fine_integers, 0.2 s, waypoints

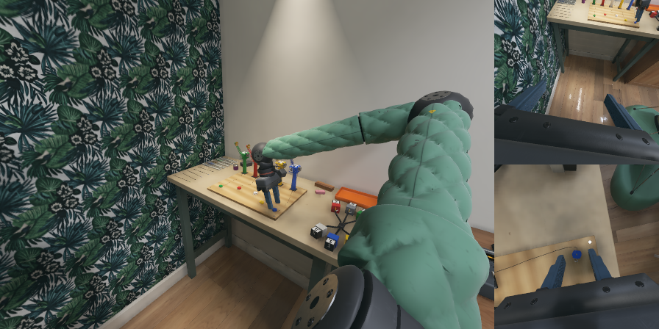R 418 -719 34, -30 2 -95, 7 100 0, 44. L 830 -30 197, 1 -76 -65, -99 7 -11, 110. Camera 112 -81 477, 53 -77 -37, -82 -57 0
41819,-71945,3435,-1049,-28302,-151,4403,82982,-3049,19707,16206,-18351,8569,11000

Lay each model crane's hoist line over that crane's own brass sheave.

41435,-71832,1863,-1331,-28246,-210,3203,82996,-3074,19694,16202,-18346,8587,11000
